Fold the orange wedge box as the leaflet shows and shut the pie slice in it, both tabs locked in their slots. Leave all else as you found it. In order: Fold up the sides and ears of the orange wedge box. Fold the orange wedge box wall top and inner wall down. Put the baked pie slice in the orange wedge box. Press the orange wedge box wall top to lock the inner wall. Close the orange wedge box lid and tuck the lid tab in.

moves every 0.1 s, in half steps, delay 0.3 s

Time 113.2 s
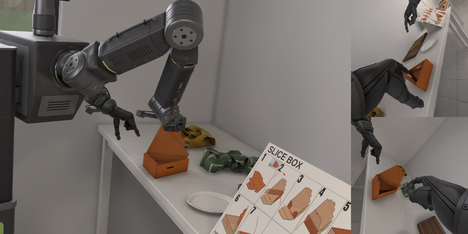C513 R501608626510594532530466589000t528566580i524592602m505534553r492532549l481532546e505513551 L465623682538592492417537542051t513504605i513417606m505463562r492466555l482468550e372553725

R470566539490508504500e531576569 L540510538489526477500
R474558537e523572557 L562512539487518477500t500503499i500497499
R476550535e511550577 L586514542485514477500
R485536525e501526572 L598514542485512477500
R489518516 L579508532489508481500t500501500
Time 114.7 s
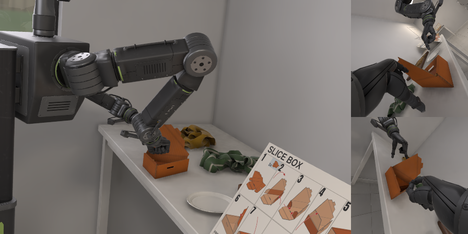C513 R492628638510597524537474589000t528566580i524592602m505534553r492532549l481532546e514531579 L485627696555578469445561557057t513509604i513415605m505463562r492466555l482468550e383576720

hold
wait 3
L518502507498502496500t500501500i500497499
L535504514496504494500
L551508520494508490500t500502500i500497499
L553508520494508490500
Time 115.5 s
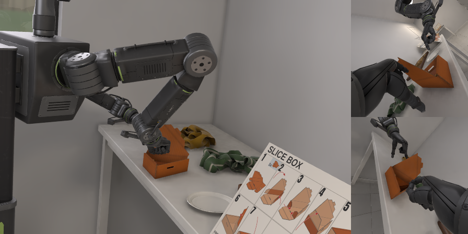C513 R492628638510597524537474589000t528566580i524592602m505534553r492532549l481532546e514531579 L485627696555578469445561557057t513509604i513414605m505463562r492466555l482468550e383576719

L537504514
hold
R498498498 L504498500
hold
hold
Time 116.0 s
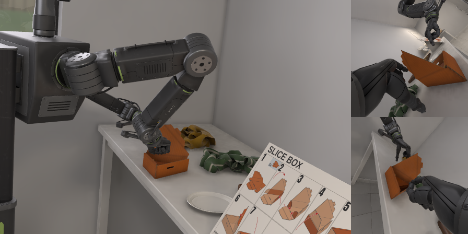C513 R493629638510597524537474589000t528566580i524592602m505534553r492532549l481532546e514531579 L494628700557573464451566557061t513510603i512411604m505463562r492466555l482468550e394580715

hold
hold
hold
hold
hold
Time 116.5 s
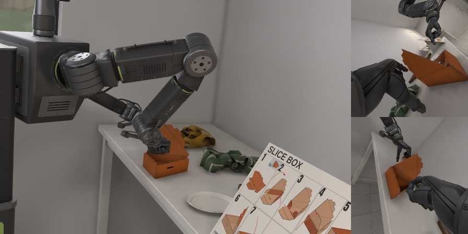C513 R493628638510597524537474589000t528566580i524592602m505534553r492532549l481532546e514531579 L494628700558573464451566557061t513511603i512411604m505463562r492466555l482468550e395580715

Li501500500m500500502
Li502500500m499498514r500501508l501500503
Li504499500m498482533r499494529l501501517
Li504498500m498462539r497468545l498485536
Lm499455527r498447536l494455535
Lr499457517l492447517
Lm500481500r500473501l496465500
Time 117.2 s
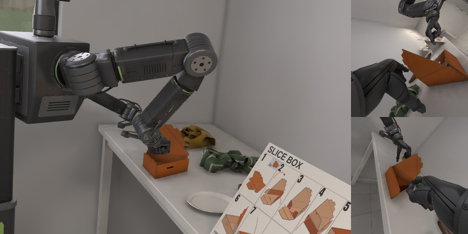C513 R493628638510597524537474589000t528566580i524592602m505534553r492532549l481532546e514531579 L494628700558573464451566557064t513511603i516413605m504455588r491466576l483470562e394580715

Lr500488498l500486495
Lm500495499l501493496
hold
hold
hold
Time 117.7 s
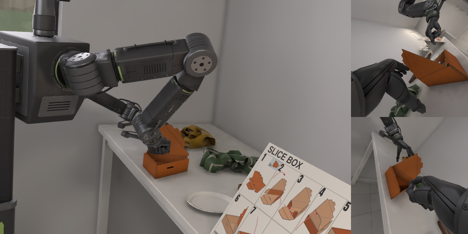C513 R493628638510597524537474589000t528566580i524592602m505534553r492532549l481532546e514531579 L494628700558573464451566557081t513511603i517411604m503411605r489411603l476416588e394580715

hold
R502494496502500500500
R508486494506498502500e499490482
R517474489512498507500e500480456
R525462481516496511500e497470432
R527454471517492517500e492466408
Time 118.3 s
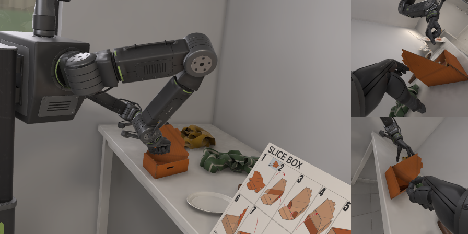C513 R493628638510597524536474589000t528566580i524592602m505534553r492532549l481532546e514531578 L494628700558573464451566557081t513511603i517411604m503411605r489410602l477412585e394580715

R526448457517488521500e483466385
R520448445517486523500e476472367
R507454430513484525500e465488350
R494468420507482526500e457508342
R478488413499480526500e449534340 L498498500
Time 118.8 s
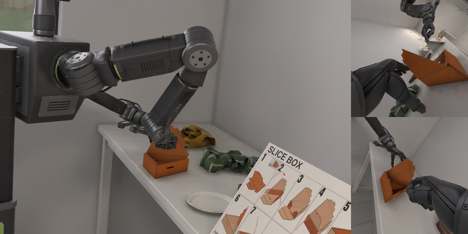C513 R498620633499594535535468588000t528566580i524592602m505534553r492532549l481532546e511524558 L494628700558573464451566557081t513511603i517411604m503411605r489410602l477412585e395580715

R464510414491480524500e445564345
R455534422485480521500e442594361
R451556440479484515500e445622385
R454572464474488507500e456642412
R460578494472494497500
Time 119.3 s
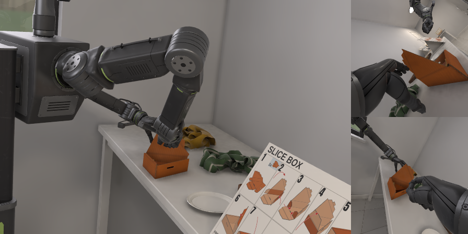C513 R494616617478591536529471591000t528566580i524592602m505534553r492532549l481532546e501531526 L494628700558573464451566557081t513511603i517411604m503411605r489410602l477412585e395580714

R473574525475500487500e477662477
R488562551479506477500e489658512
R499546574487512471500e500646540
R506524588494516466500e509628560
R512504595502520464500e515606571
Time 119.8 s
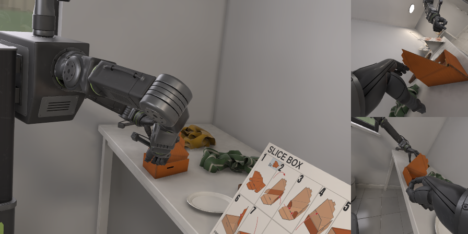C513 R487630612474595519524487596000t528566580i524592602m505534553r492532549l481532546e494562515 L495628700558573464451566557081t513511603i517411604m503411605r489410602l477412585e395580715

R514486595508520466500e519586575
R512476587511520468500e519566573
R511472571513516475500e515548563
R506472552511514480500e512532549
R503480530509508488500e507518530
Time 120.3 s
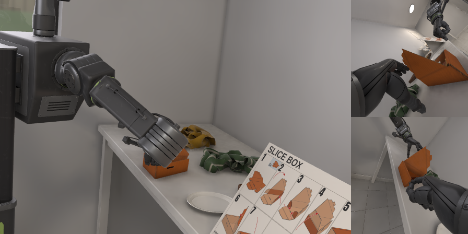C513 R489634630497598518532484593000t528566580i524592602m505534553r492532549l481532546e497584528 L495628700558573464451566557081t513511603i517411604m503411605r489410602l477412585e395580715

hold
R500496504
hold
hold
hold
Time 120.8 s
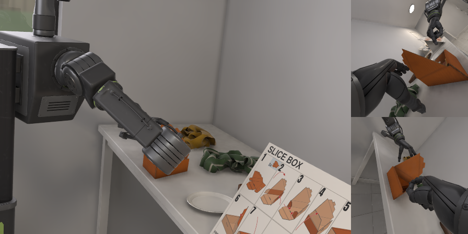C513 R491630639510597524537474589000t528566580i524592602m505534553r492532549l481532546e498588535 L494628700558573464451566557081t513511603i517411604m503411605r489410602l477412585e395580715

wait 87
R492518510
R485534519500502500500 L498498498
R485540521 L502498490498502500500
R487534515 L505496482
R494526508 L509496476498504502500
R496522502 L509496474498504504500
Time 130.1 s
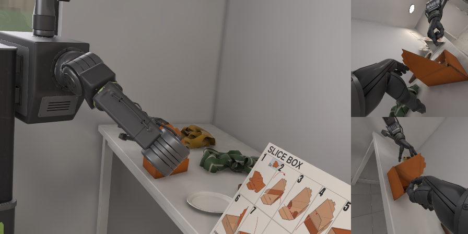C513 R490633641509597524537474589000t528566580i524592602m505534553r492532549l481532546e497592537 L494628700558573464451566557081t513511603i517411604m503411605r489410602l477412585e395580715

R498518498 L511496472498504504500
R498516498 L509496472498506504500t500499501i500501501m500501500r500501500l500501501
R500512498 L508494466498508506500
L504492464500510510500t500497501i500503501m500503500r500503500l500502502
L504492458501514512500
